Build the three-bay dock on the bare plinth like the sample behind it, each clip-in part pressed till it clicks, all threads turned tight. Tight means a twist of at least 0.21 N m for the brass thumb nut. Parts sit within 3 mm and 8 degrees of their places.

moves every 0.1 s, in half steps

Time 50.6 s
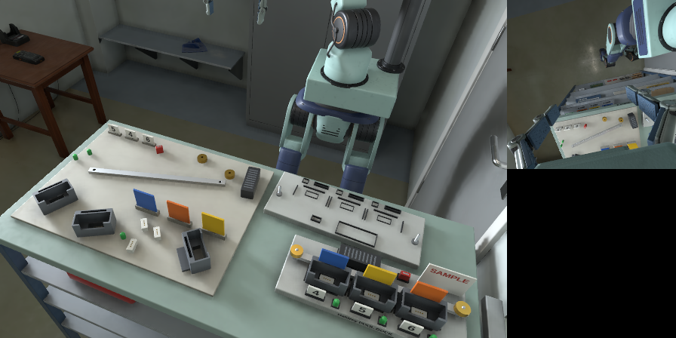C544 R492605509500600499595500469138e552551572

R500500500500500500460
R502504493500500500460
R504512480500500500460
R507524461500498500460
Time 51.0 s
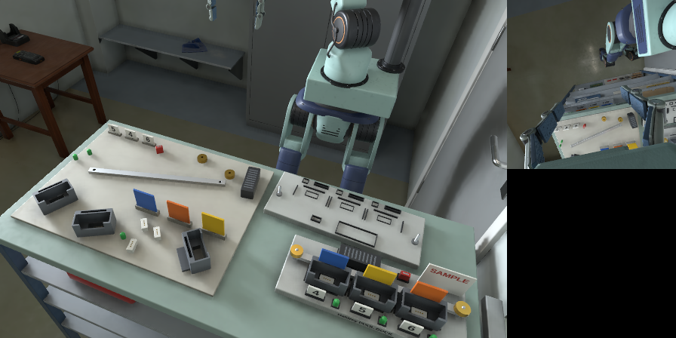C544 R492607506500600499595500469115e551550571

R511538441500498500460
R513548425500498500460e464488470
R514552416500498500462e456488464
R515554413500496500500e452486457
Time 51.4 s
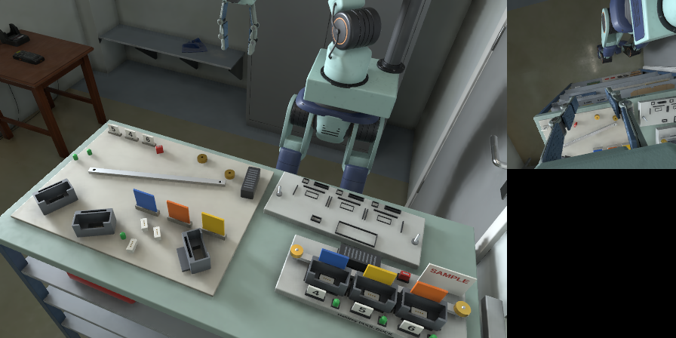C544 R495617489500600500596500470057e544547565

R516554411e452486452
R516554411497496500500
R516554411497496500500
R516554411499496501500
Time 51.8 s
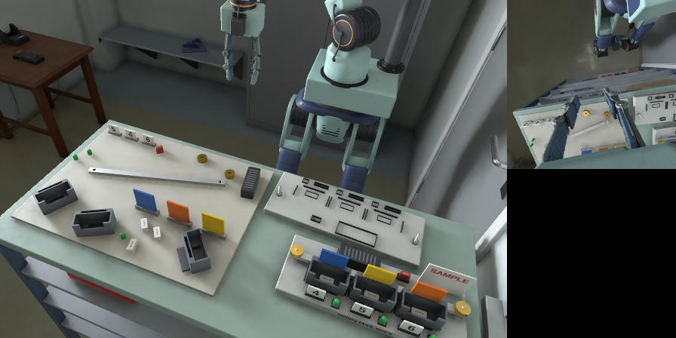C544 R499629470500600500596500473056e533544552

R515554413499496501500e446496430
R515554413497496500500e442506429
R515556413497496500500e445508423
R516556411499496501500e448512417
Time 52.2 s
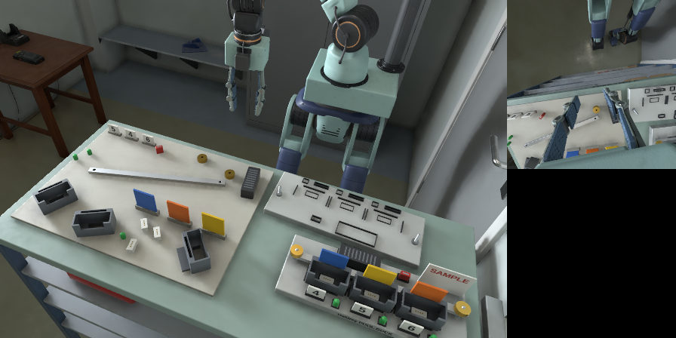C544 R502642451500600500597500476056e521544535

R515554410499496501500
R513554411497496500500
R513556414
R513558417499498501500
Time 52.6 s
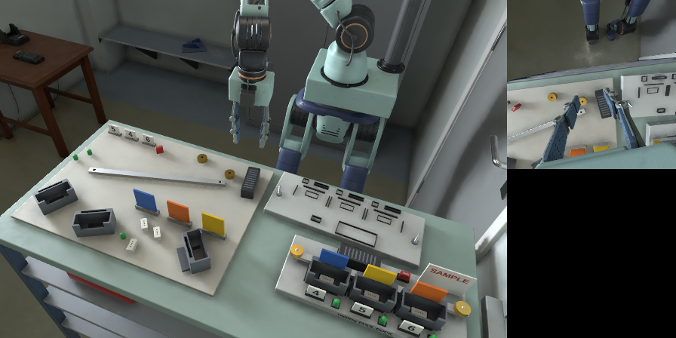C544 R505654433501600500598499478056e510549516

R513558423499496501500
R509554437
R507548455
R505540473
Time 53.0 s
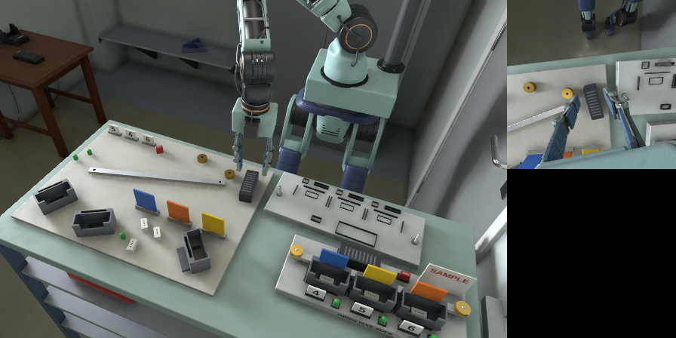C544 R508665420501600500598499480056e504556500

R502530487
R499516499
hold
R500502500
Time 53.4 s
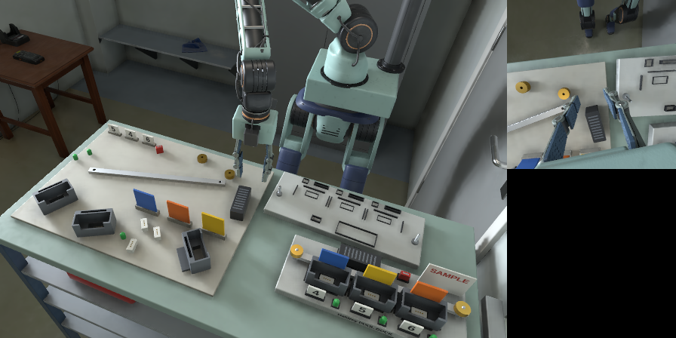C544 R508668420500600500598500480056e503558498

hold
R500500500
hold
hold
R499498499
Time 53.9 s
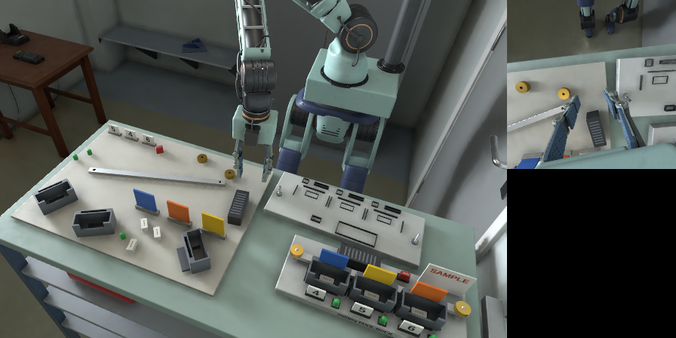C544 R508668420500600500598500480056e503558498

R497490494
R495484486
R487482463
R481486441
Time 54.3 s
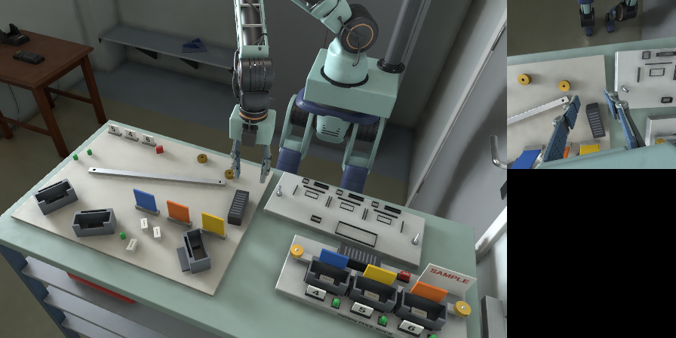C544 R506665414500600499598499480056e503559496

R474494428500502500500
R473500427
R477506437
R482510451
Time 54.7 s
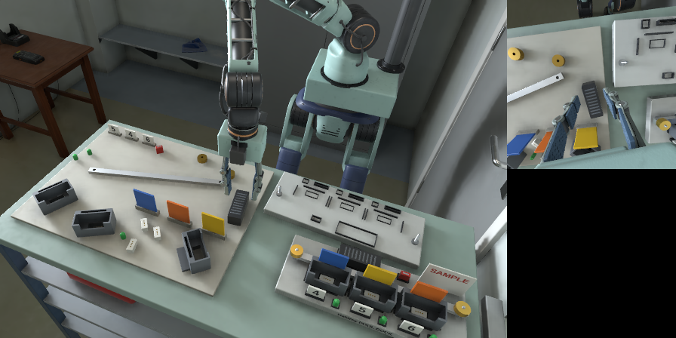C544 R501665400501600500598499479056e502565484

R488512470
R495512486
R497506494
R499502499499502501500
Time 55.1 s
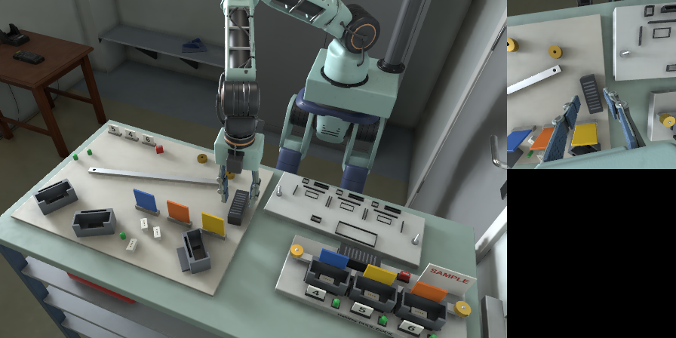C544 R499667396500600500598499479056e502568480

hold
hold
hold
R501506499
R503512500499500501500
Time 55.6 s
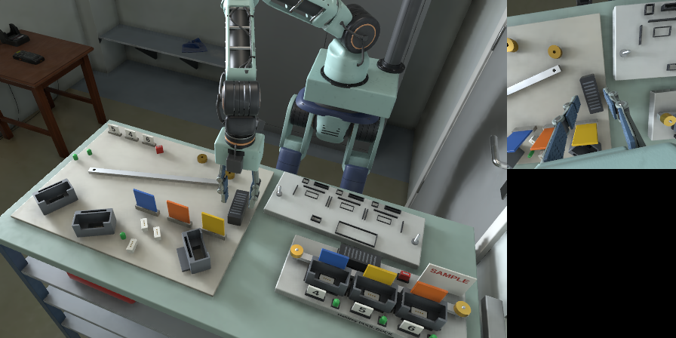C544 R500668396500600499598500478056e502568480

R503520500
R500522500
R500518500
R500512500
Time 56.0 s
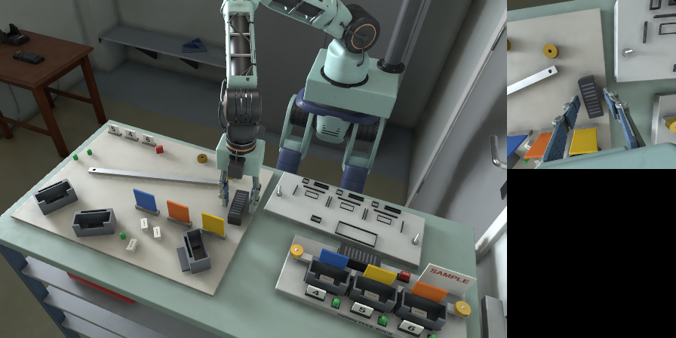C544 R500672396500600499598500478056e501570479

hold
hold
R499500499500502500460
R500500500500502500460
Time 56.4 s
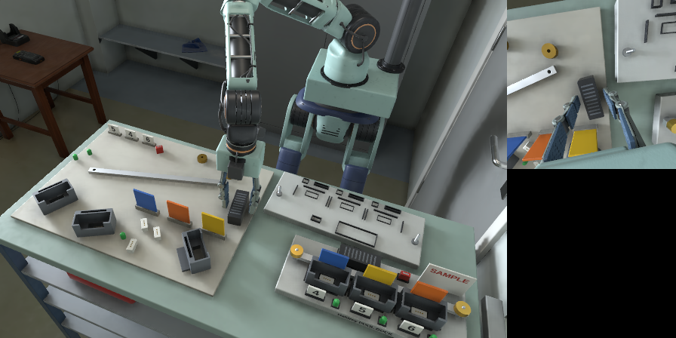C544 R500673396499600499597500477054e501570479

R500500500500500500460
R500498500500500500460
R500498500500500500466
hold
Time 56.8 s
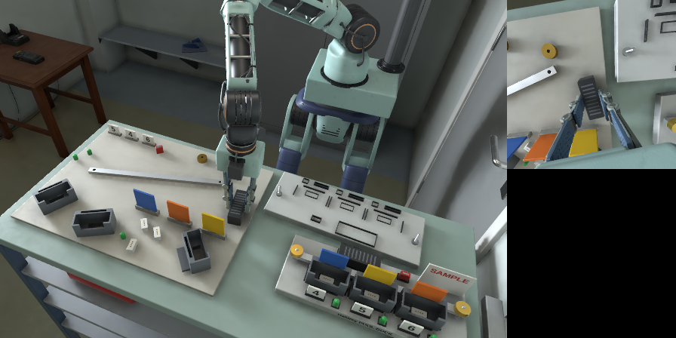C544 R500673396500600499597500477033e501570479

hold
hold
R500484500
R500464500
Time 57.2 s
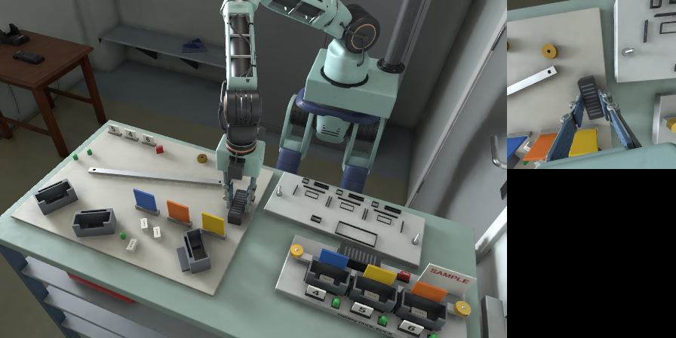C544 R500672396500600499597500477033e501569480

R504436499500498500500
R511414498500496500500
R536404491500486500500
R563410485503474500500
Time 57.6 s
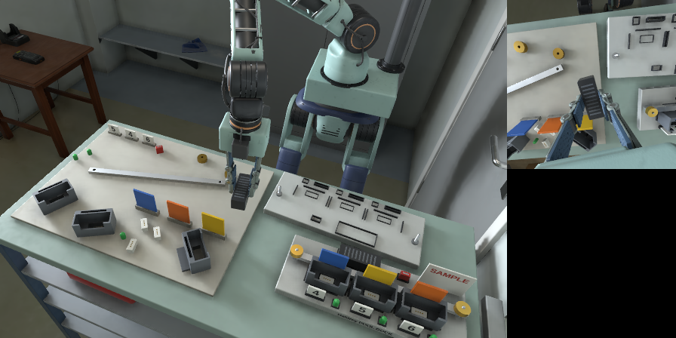C544 R503655396500600498598500482033e505562482

R589432478503458500500
R604454474503446500500
R606474476501438499500
R603488476501432499500
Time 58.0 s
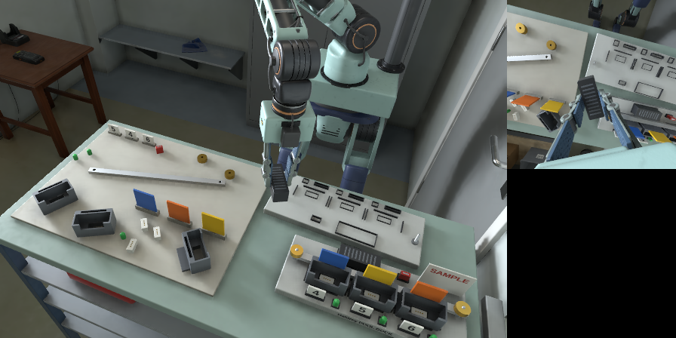C544 R524643391499600500598501520033e510557476

R600496475501432499500
R600500475501432499500
R600504475500432497500
R603508475500432497500
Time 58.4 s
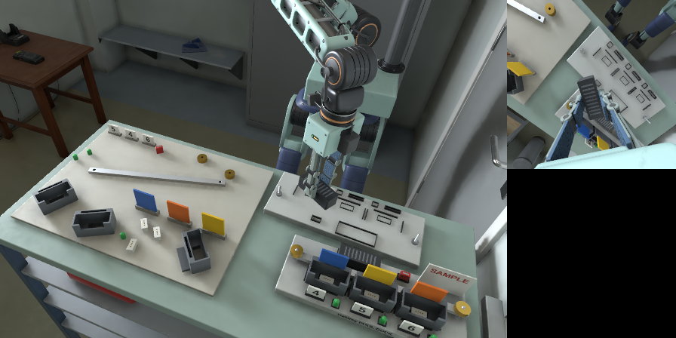C544 R546643386500600500575500566033e514560466

R607518474500438497500
R607532474500446500500e529534432
R584556479500462500500
R556574486499478499500
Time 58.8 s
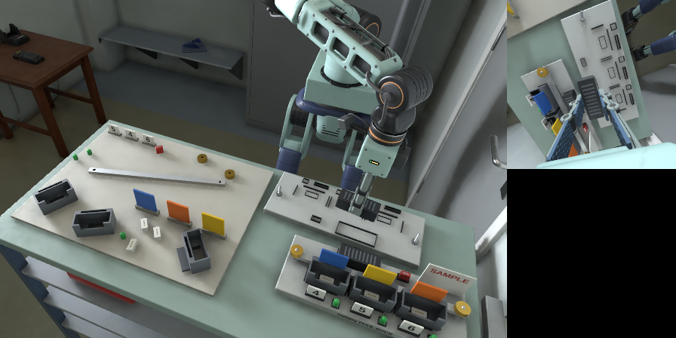C544 R568651381499600501544499590033e520567452

R524574494
R507564499499498499500
R499546501
R499530501
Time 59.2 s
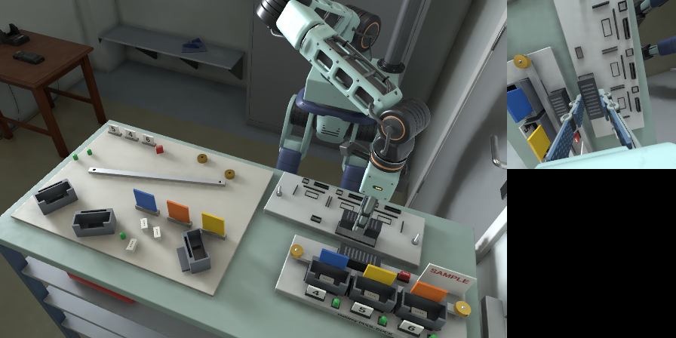C544 R571665380500600501540499592033e520573448

R497512500
R499504501
hold
hold
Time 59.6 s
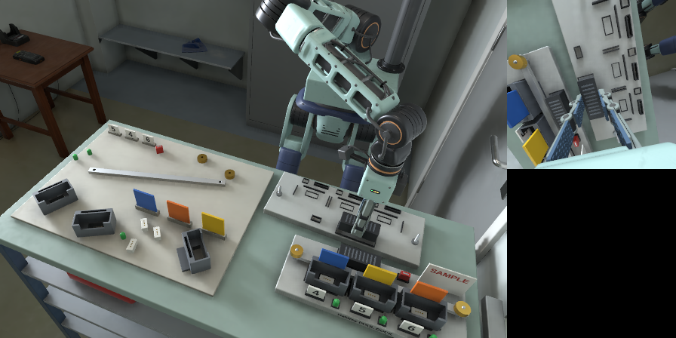C544 R571667380500600500540500592033e519574448

hold
R497502497
R499506496
R500510497
R499510499
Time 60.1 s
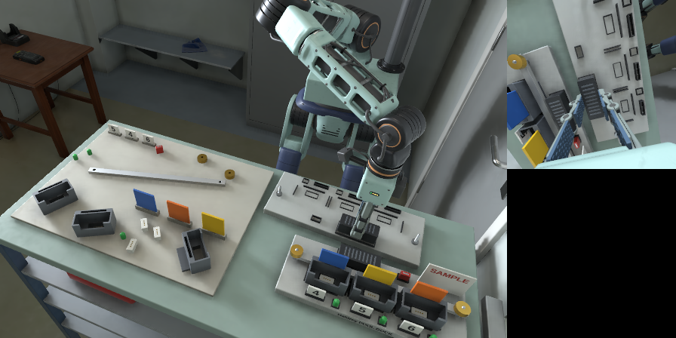C544 R571668379500600501540499592033e520575447

R500508500
R500508500499500499500
hold
hold
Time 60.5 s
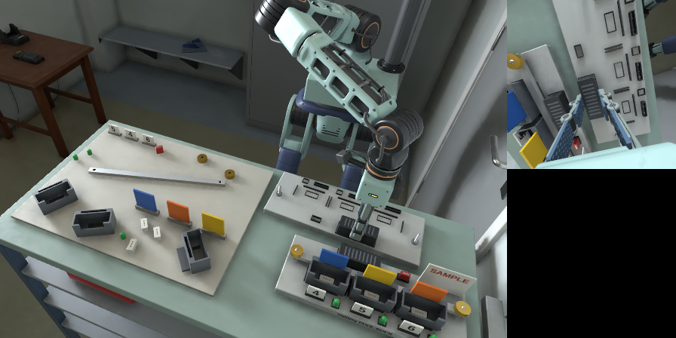C544 R571669379501600500540500592033e519576447

hold
R500510500
R500518500
R500524500
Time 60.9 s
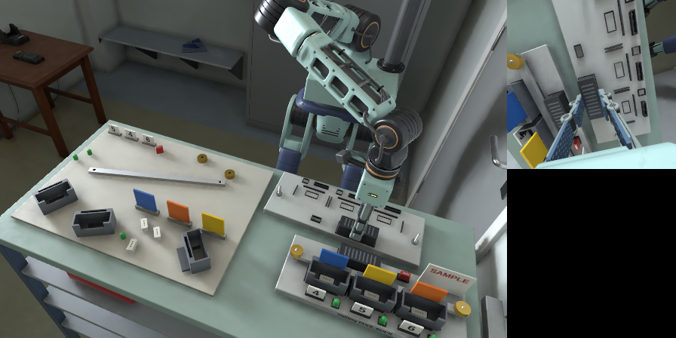C544 R571670379501600499540501592033e519576447

R500532500
hold
hold
R500520500
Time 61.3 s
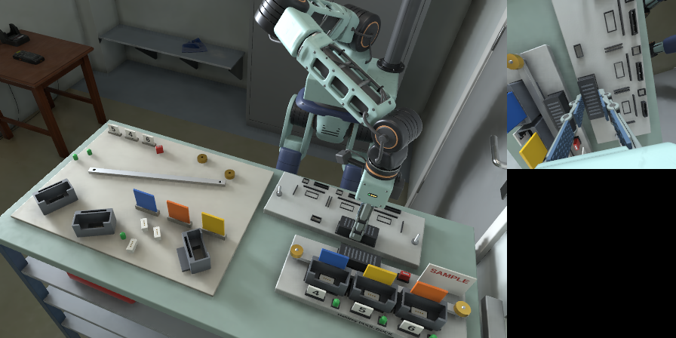C544 R571670379501600499540501592033e519576447

R500510500
R500502500
R500496500
R500494500
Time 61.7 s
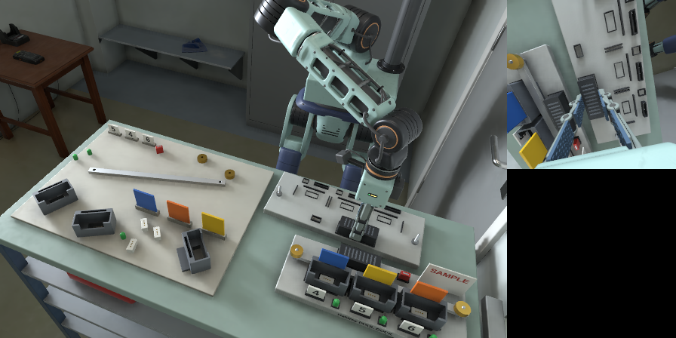C544 R571670379501600499540501592033e519576448

hold
hold
R500498500500500500500
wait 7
R500500500500500500510
hold
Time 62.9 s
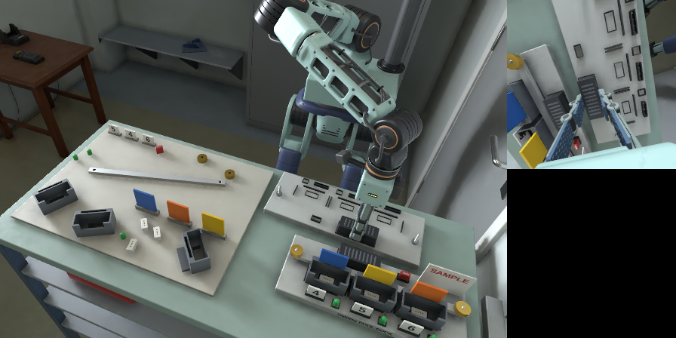C544 R571670379501600499540501592036e519575448

hold
hold
R500496500
R500482500501500501500
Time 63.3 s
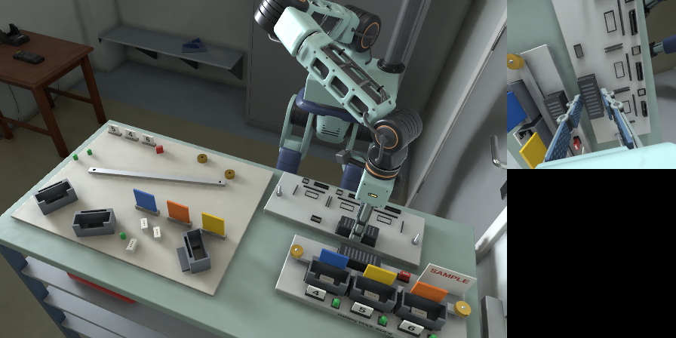C544 R571669379501600499540501592043e519575448

R494464503
R477454513503502500500
R452454525501504499500
R431468540500508500500
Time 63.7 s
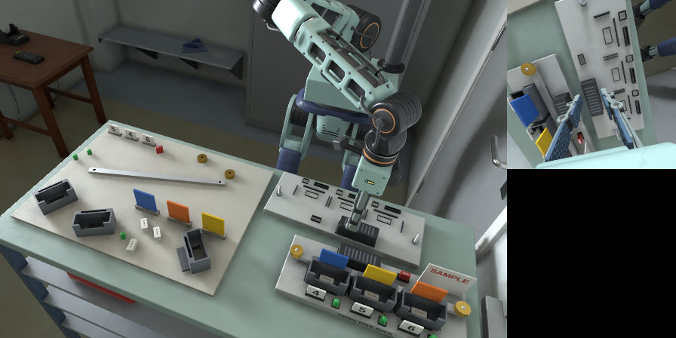C544 R566661382501600500541500591043e517570453

R413482548500510500500
R409492552501512499500
R406496552503514500500
R406500552501516501500
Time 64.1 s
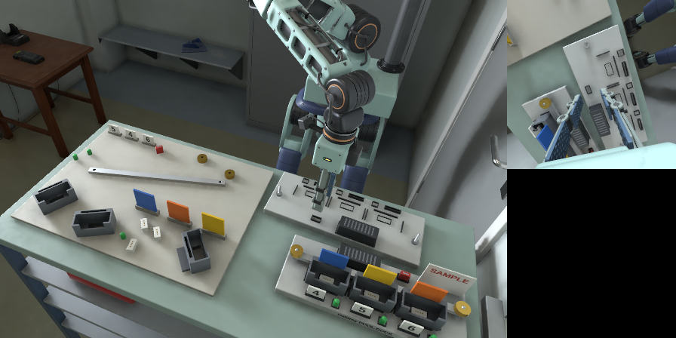C544 R546658393501600500550500587043e508566469

R408500550500516500500e466498575
R406500552500518500500e470502574
R406500552501518501500e476500571
R408500550501518501500
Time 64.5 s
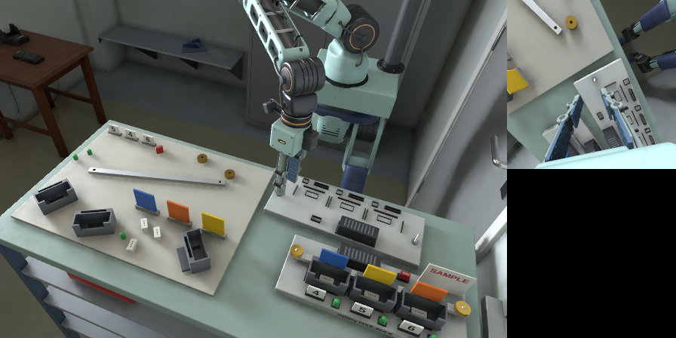C544 R526658404501600499560500580043e501566486

R409500549503518500500
R408502550503520500500
R408502550500520500500
R408500550500520500500
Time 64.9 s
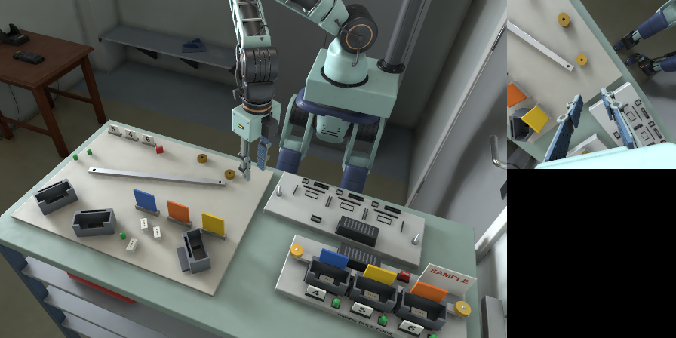C544 R506658414501600500571499570043e498566500

R406500552501520501500
R408500550501520501500
R409500552501518501500
R409500552500518500500e494514541
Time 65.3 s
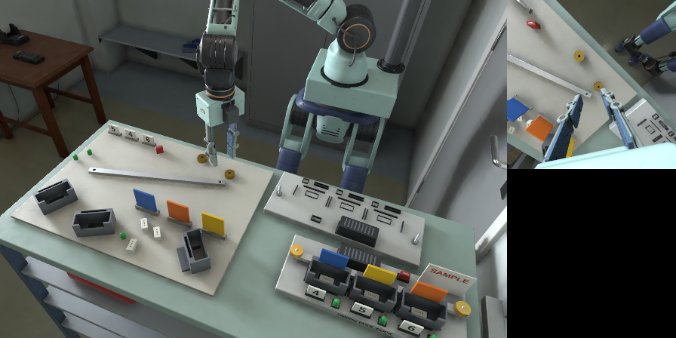C544 R486658425501600500581499559043e497567510

R406500552500518500500e493518537
R405500550501518501500e495516530
R409502549501516501500
R409506549501514501500
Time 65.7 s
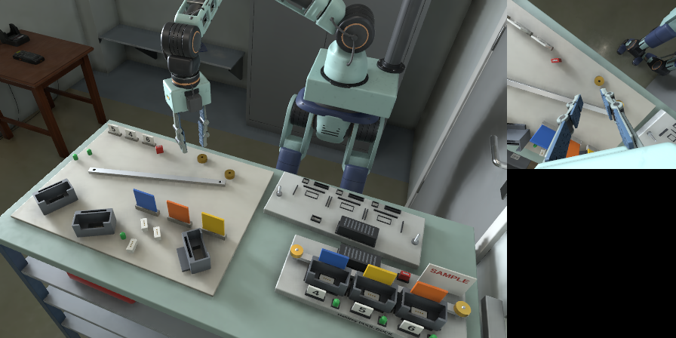C544 R465658436502600500588499548043e496571517

R408510550500512503500
R413518548500512503500
R423524541501510501500
R442534529501506501500
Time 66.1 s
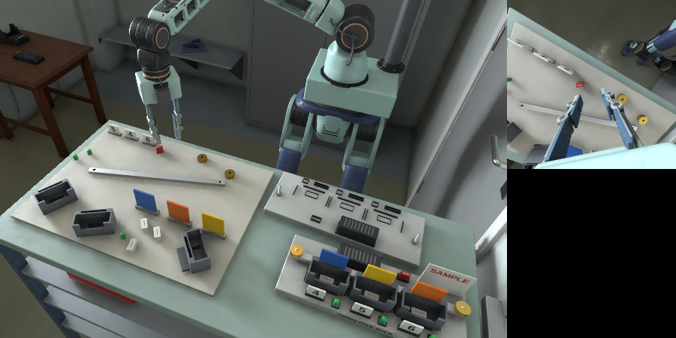C544 R447662447502600500592499540043e494577519

R461540520
R481534509
R494524503499502501500
R500512500
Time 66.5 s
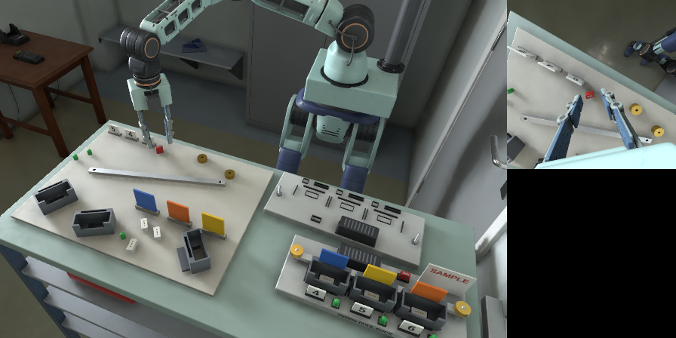C544 R441669449501600500592499539043e492582519

hold
hold
hold
hold
R497502497501502501500
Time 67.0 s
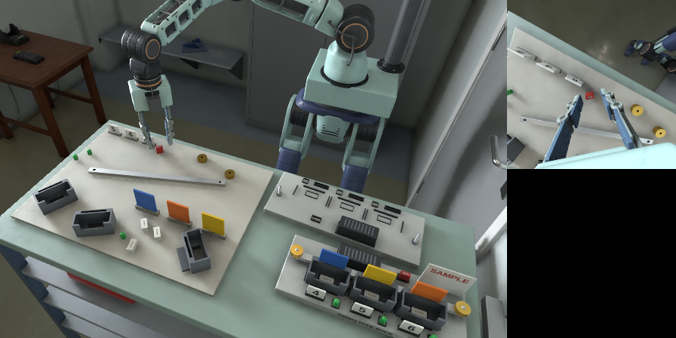C544 R441669450501600500592499538043e492582519

R496506496501506501500
R496512496499506501500
R497518497499506501500
R497516500
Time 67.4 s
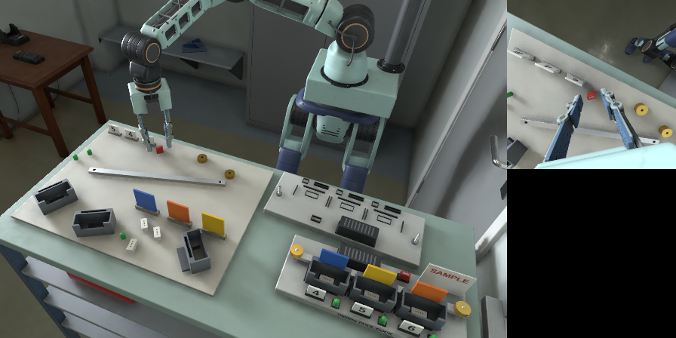C544 R440672449500600499594500535043e492583518

R499512499
hold
hold
R500500500500500500460
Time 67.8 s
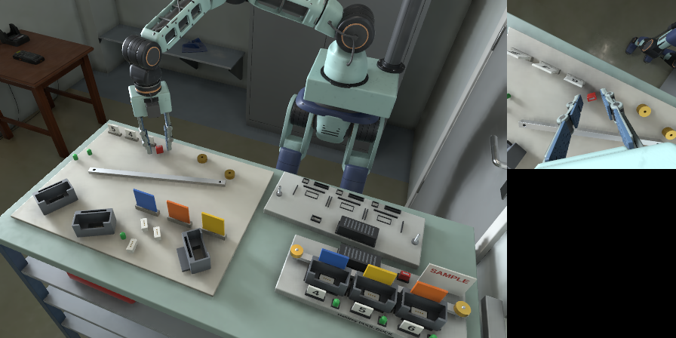C544 R440673449500600500594500534043e491584518

R500500500500500500460
R500500500500500500460
R500500500500500500468
hold
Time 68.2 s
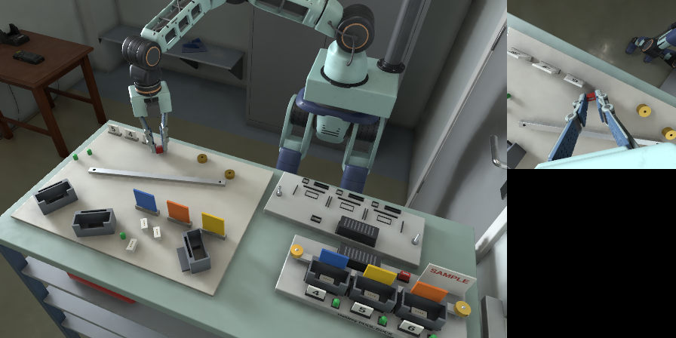C544 R440673449500600500594500534019e491584518

hold
hold
hold
R500486500
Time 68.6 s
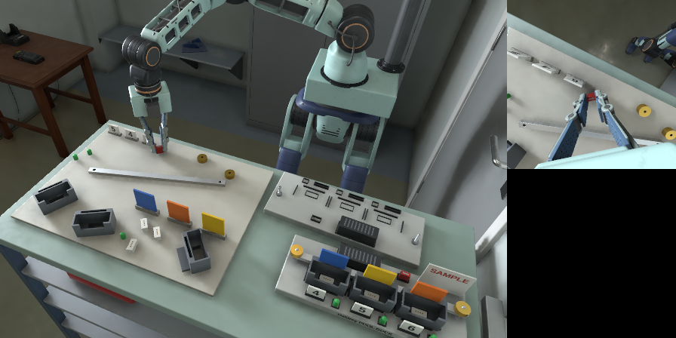C544 R440673449500600500594500534019e491584518

R504468499
R517448492500502500500
R535438481500504500500
R559444467500508500500
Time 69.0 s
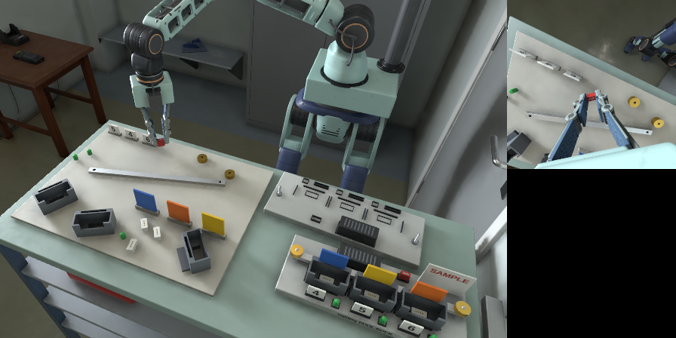C544 R444663447499600499594501533019e494577519

R579460456501512499500
R588478451501514499500
R591488448501516499500
R591494448499518499500
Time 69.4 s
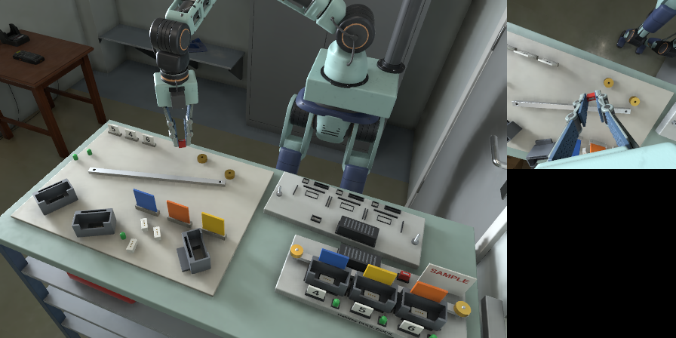C544 R462657437499600500597501523019e497569516

R592498450499520499500
R592500450499522499500
R591500448499522499500
R591500448501522499500
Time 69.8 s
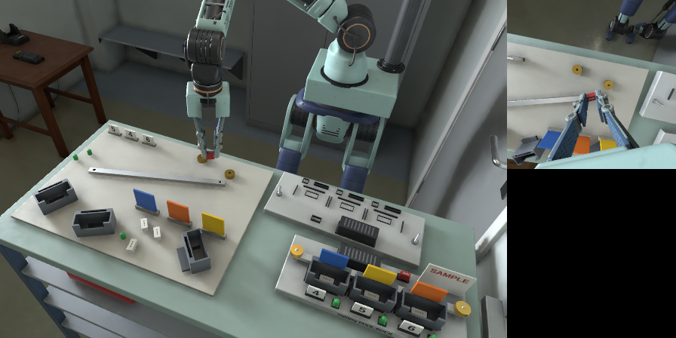C544 R482657425499600500600501507019e500563509

R592500450501524499500
R592500450499524499500
R590500450499524499500e513488452
R590500450499522499500e515490448
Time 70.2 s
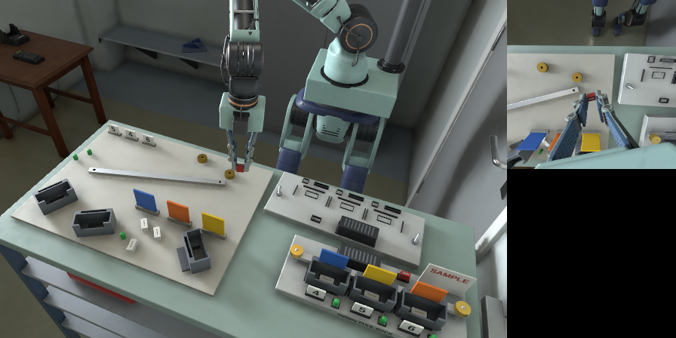C544 R502657414500600500599501489019e503558498

R591500448500522500500e519488441
R593500447500522500500
R593500447499520499500
R590502450499518499500
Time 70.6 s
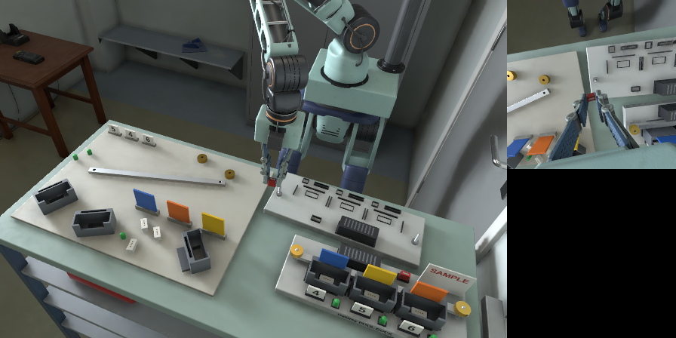C544 R522657403500600501596500474019e508556484

R591506451499518499500
R587514452499516499500
R578520455500512500500
R561528465500508500500
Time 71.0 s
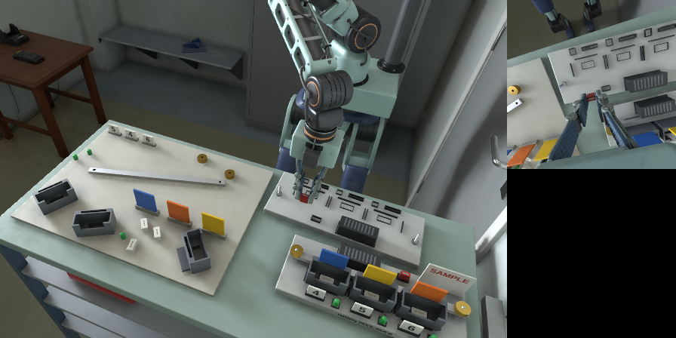C544 R541660393500600501593500463019e514556469

R545532475499506499500
R523530487
R507524496
R500514500
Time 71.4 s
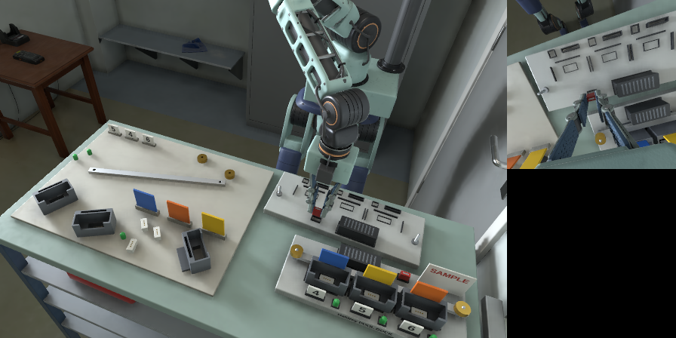C544 R547666390501600501592500460019e516560463

hold
hold
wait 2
R501502499
R504506496499500501500
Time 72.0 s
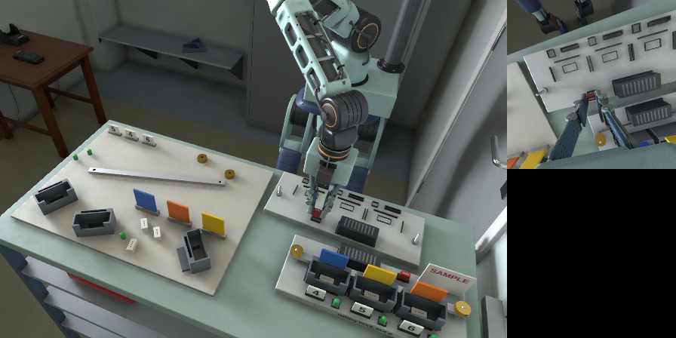C544 R548667389501600500592500460019e516560463

R503510497
R501512499
R500512500
R500510500
